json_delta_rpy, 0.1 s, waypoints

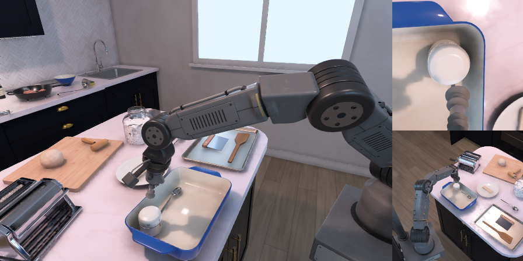R 534 414 120, 18 15 -97, 86 45 23, 40. Base. Camera 103 678 542, 63 -65 -43, -72 -69 -2

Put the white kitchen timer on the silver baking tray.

{"arm": {"position": {"x": -4.1, "y": 7.2, "z": -18.0}, "rotation": {"roll": 0.2, "pitch": -0.6, "yaw": -0.4}}, "base": {"forward": 0.0, "left": 0.2, "turn_left": 0.0}}
